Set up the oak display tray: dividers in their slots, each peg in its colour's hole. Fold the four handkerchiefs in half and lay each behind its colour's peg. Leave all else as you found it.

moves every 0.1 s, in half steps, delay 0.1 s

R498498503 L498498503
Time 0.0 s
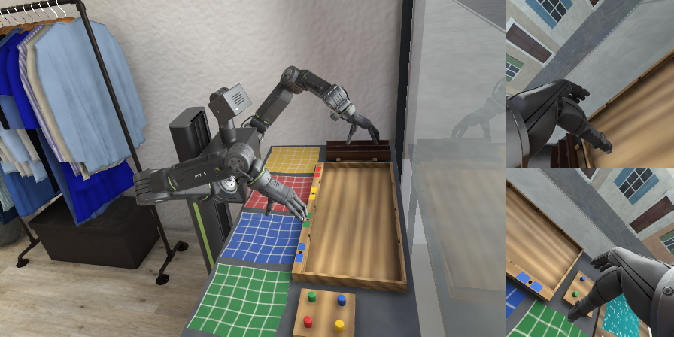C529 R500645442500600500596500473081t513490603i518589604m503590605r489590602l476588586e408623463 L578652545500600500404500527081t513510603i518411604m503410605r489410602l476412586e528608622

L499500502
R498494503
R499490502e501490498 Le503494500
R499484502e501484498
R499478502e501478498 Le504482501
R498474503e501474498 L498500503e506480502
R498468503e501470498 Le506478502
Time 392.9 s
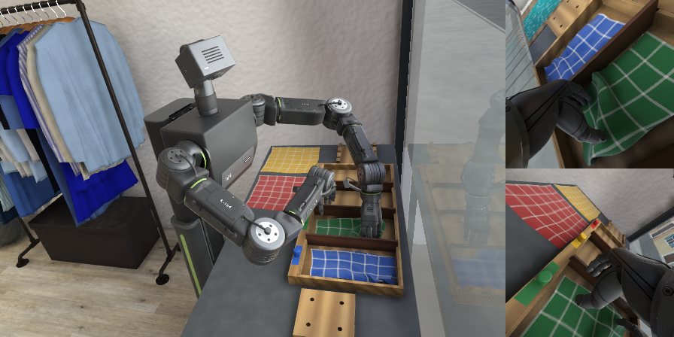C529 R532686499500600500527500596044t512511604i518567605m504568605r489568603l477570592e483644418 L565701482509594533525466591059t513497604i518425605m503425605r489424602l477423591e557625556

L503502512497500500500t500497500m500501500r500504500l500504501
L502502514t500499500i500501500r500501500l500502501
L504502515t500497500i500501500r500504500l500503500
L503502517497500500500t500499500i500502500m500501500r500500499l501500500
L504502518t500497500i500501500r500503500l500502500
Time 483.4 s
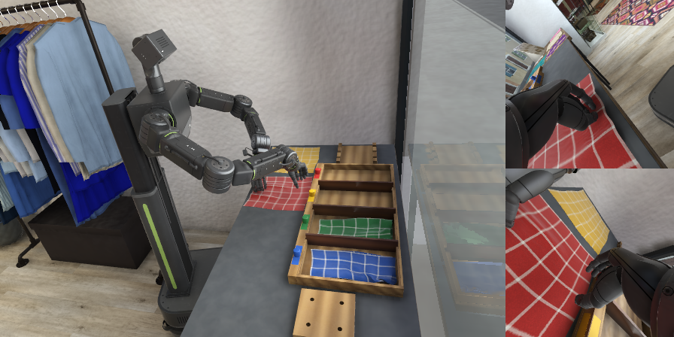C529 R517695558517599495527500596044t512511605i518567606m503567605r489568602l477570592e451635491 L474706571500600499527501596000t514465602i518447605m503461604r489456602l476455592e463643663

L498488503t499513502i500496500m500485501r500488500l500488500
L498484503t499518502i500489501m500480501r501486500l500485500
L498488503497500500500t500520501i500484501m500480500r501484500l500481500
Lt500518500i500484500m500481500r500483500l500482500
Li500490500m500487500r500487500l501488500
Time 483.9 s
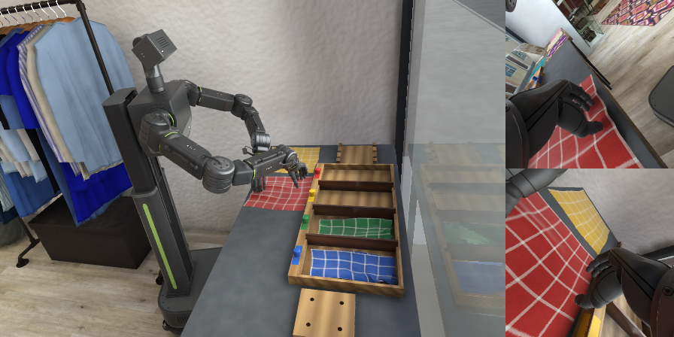C529 R517695559517599495527500596044t512511605i518567606m503567605r489568602l477570592e451635491 L474704572500600498527502596042t513488605i518432605m503434605r490435603l476431593e463643664

L499500502
L497504500
L497508500
L497508500l500499500
L499508502
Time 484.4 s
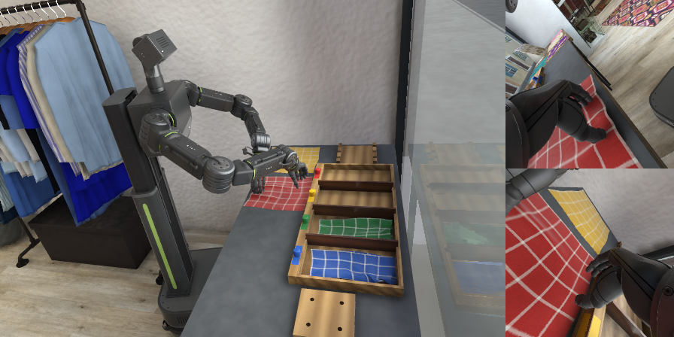C529 R517695559517599495527500596044t512511605i518567606m503567605r489568602l477570592e451635491 L474705572499600498527502596054t513494604i518428605m503427605r490428602l477426592e463643663

L499506502
L499506502
hold
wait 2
L499504502
hold
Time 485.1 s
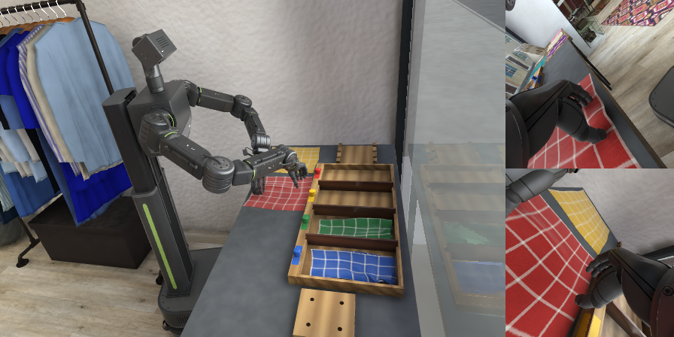C529 R517695559517599495527500596044t512511605i518567606m503567605r489568602l477570592e451635491 L474706572500600498527502596054t513494604i518428605m503427605r490428602l477425592e463644663

Lt500500501
L499504502500500500500
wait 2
L499504502
L497504500t500501500r500502500l500503500
Lt500493500i500504500m500502500r500505500l500506500
L497504498t501482498i499510499m500505499
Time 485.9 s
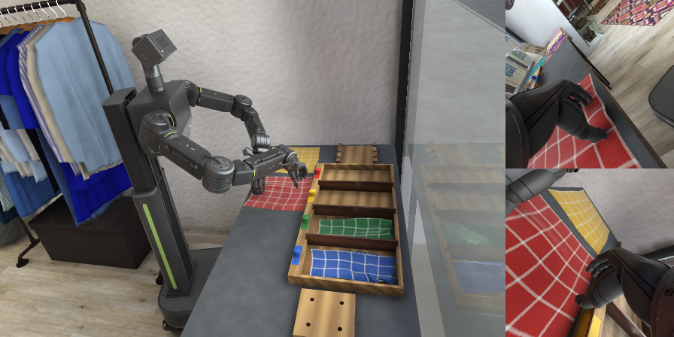C529 R517695559517599495527500596044t512511605i518567606m503567605r489568602l477570592e451635491 L474706572500600499527501596054t513494605i518429605m503428605r490430602l477429592e463643663

L497504498t502470494i499516498m500509498
L496504495t502465491i500516497m500510498r500504500l500503500
L496504492500500500500t499504500i501495501m500500501r500500499l500499500
L496500495t498518504i501491502m500498502r500501500l500501500
L495500496t499519504i500488502
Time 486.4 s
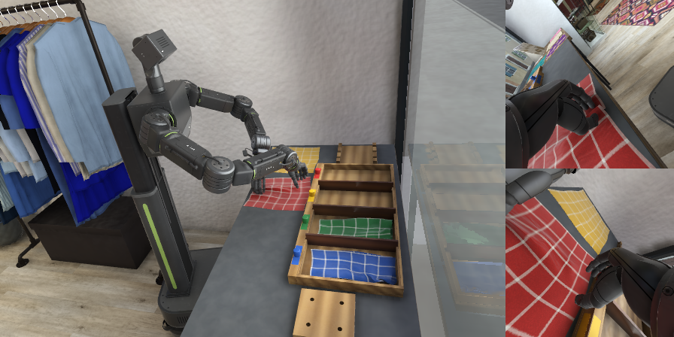C529 R517695559517599495527500596044t512511605i518567606m503567605r489568602l477570592e451635491 L474706571500600499527501596028t513478603i518440605m503435605r490433602l477432592e463644662

L495502496t500508501m500500501r500502500l500502500
Lt500507501m500501500
L498504496t500500501i500501500r500505500l500505500
L498504496t501494500i500504500m500501500r500506500l500506500
L497504498t501488498i500507499m500502499
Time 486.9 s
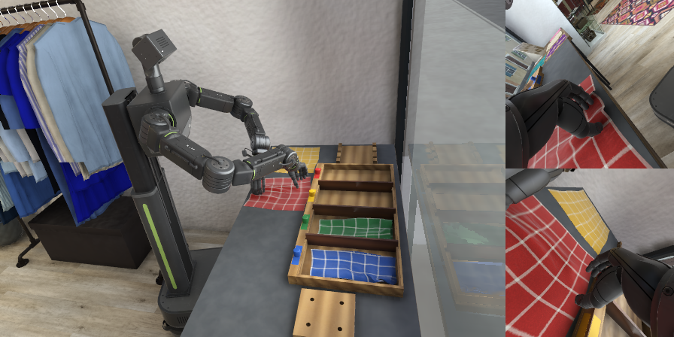C529 R517695559517599495527500596044t512511605i518567606m503567605r489568602l477570592e451635491 L474706570500600499527501596034t513483605i518436605m503436605r490439602l477437592e464644661

Lt501484497i500508499m500503499
L497504498500500500500t501487497i500505499r500502500l500502500
Lt500493499i500501500m500502500r500502500l500502500
Lt500499500r500503500l500503500
Lt499503501r500503500
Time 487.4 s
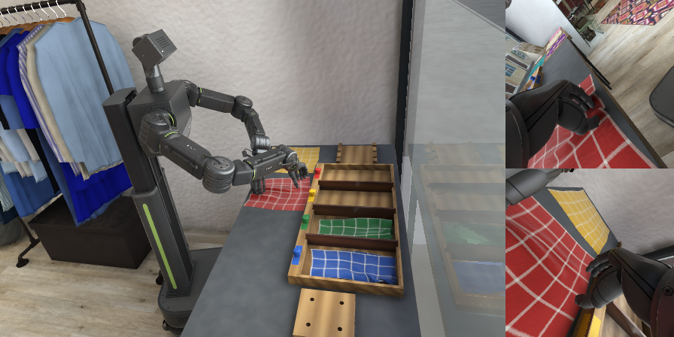C529 R517695559517599495527500596044t512511605i518567606m503567605r489568602l477570592e451635491 L474706569500600499527501596017t513472603i517444604m503440604r490443602l477441592e464644660

Lm500500501l500502500
L498502503t499505501i500497501m500499501r500499500l500499500
L498502506t499508502i500496501r500496500l500496500
L499502509t500514502i500491501m500494501r500490500l500490500
L499502512497500500500t500509501i500495501m500498500r500495500l500496500
L501502513t500516501i500491501m500493501r500493500l500493500
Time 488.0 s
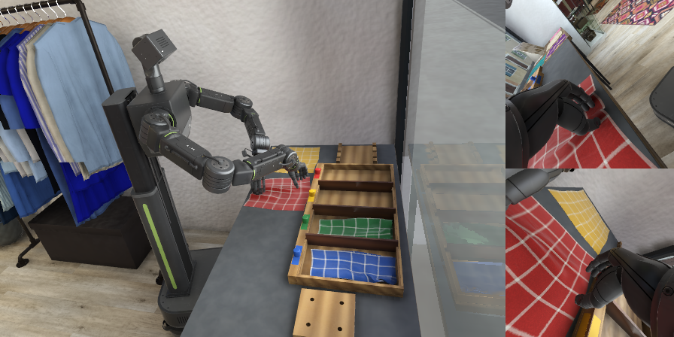C529 R517695558517599496527500596044t512511605i518567606m503567605r489568602l477570592e451635491 L474706570500600499527501596026t513477604i517439605m503438605r490438602l477436592e463644661

L501502516t500511500i500497500m500499500r500499500l501500500
L503502517t500517500i501491500m500495500r500495500l500495500
L503502517t500517500
L504502515t500516500i500498500
L502502514t500513500
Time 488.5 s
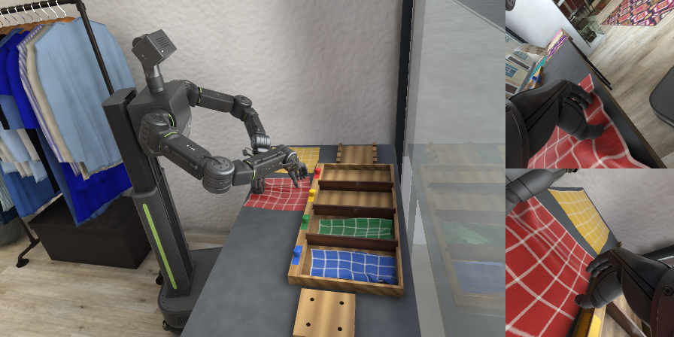C529 R517695558517599496527500596044t512511605i518567606m503567605r489568602l477570592e451635491 L474706572500600498527502596047t513490604i518429605m503432605r490432602l476430592e463644663

L502500511
L500498510t500496501i500502500m500502500r500504500l500504500
L500494507t501481499i500508499m500505499r500505500
L499490502t502468494i500514498m500508498
L496488495t503466491i499516497m500510498r500504500l500504500
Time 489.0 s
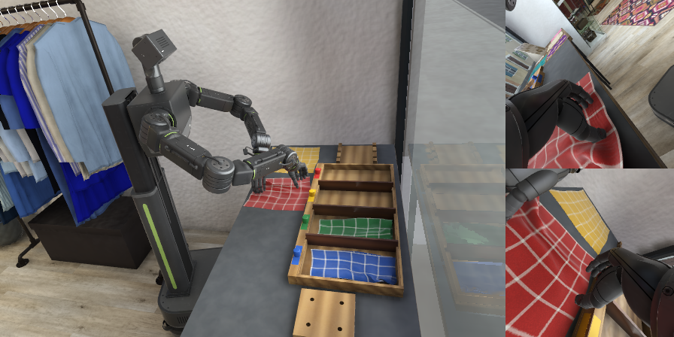C529 R517695559517599495527500596044t512511605i518567606m503567605r489568602l477570592e451635491 L475705573500600498527502596028t513478603i518439604m503436604r490436602l476433592e463643665

L494488488t499508501i500497501m500499501r500499500l501500500e508490489
L492494487m500496502r500499500
L494498488
hold
hold
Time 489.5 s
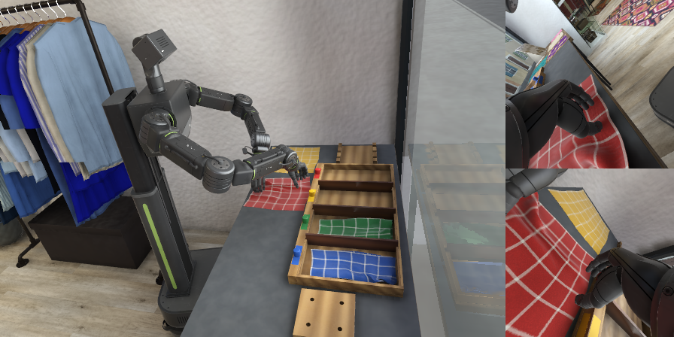C529 R517695559517599495527500596044t512511605i518567606m503567605r489568602l477570592e451635491 L474704571500600498527502596036t512484604i518436605m503436605r490436602l477434592e464642663

hold
L497502500
L497504500503500500500
L497508500
L499508502
